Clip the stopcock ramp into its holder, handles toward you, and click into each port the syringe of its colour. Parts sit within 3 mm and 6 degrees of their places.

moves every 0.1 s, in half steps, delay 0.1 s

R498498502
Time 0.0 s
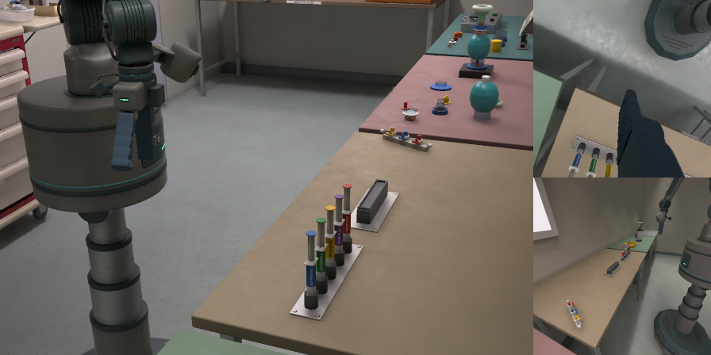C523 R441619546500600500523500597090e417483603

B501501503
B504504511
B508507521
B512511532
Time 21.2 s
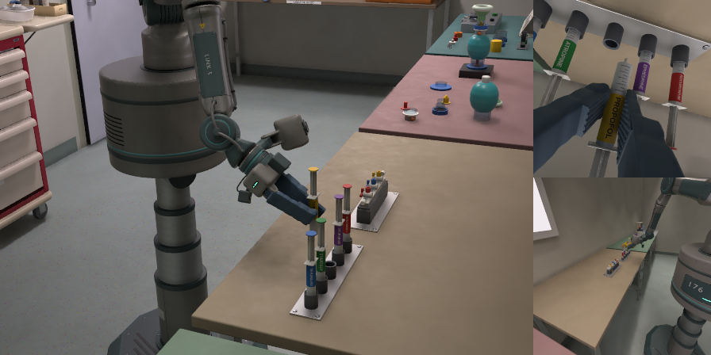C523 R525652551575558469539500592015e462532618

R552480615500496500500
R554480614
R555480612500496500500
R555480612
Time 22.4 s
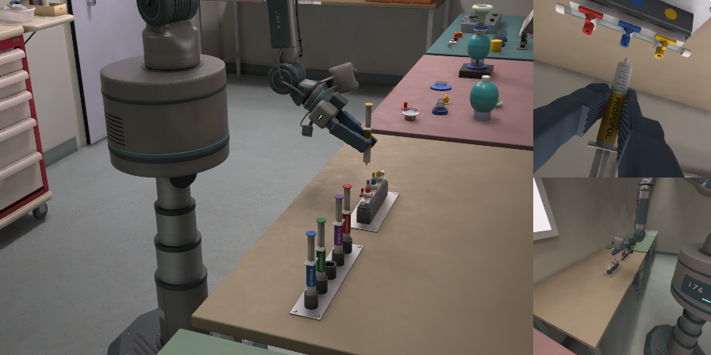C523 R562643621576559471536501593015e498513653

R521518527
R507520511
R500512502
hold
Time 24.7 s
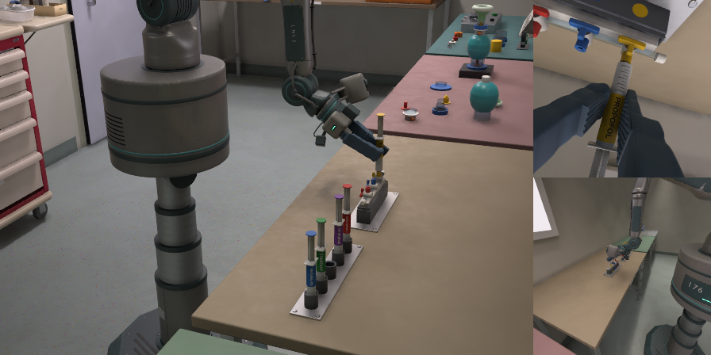C523 R569652627577558472535500594015e506521656

R496510500
R496514500
R498520500
R498524500
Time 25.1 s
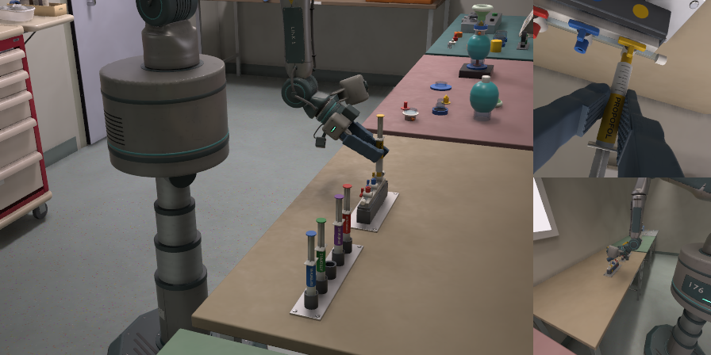C523 R569652627577557471535500594015e506522655

R498528502
R500500500500500500500
R500498500502500502500
hold
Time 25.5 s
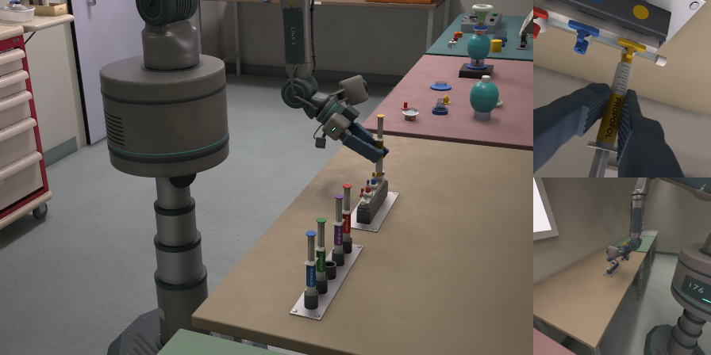C523 R569653627577557471535500594015e507523655

hold
R498498500
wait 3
R496496500
hold
hold
R498496502500500500513
hold
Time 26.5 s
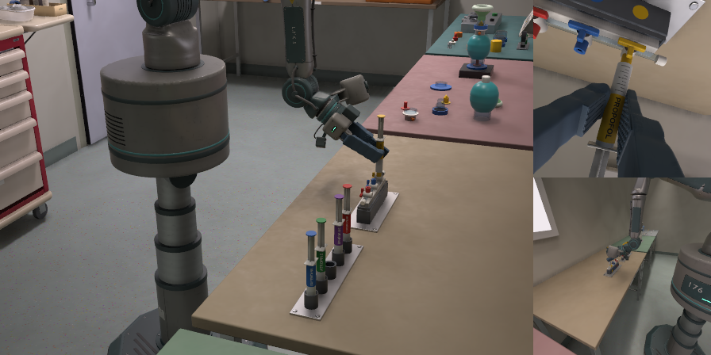C523 R569653627577558472535500594015e506522655

hold
R496496500
R494494501
R481490510
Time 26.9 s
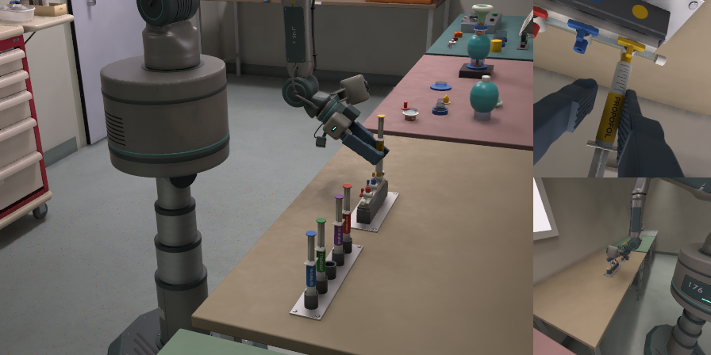C523 R569653627577558472535500594028e506522655

R464488516
R448486512
R440488497
R436494464
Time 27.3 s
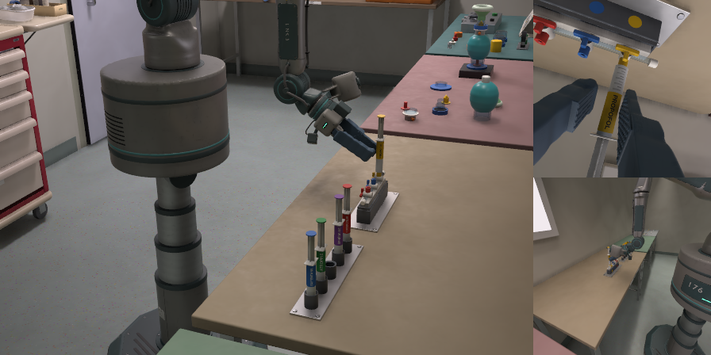C523 R563651629577558471535500594028e504519655

R438502432
R443508408
R448510397502502500500
R453510393
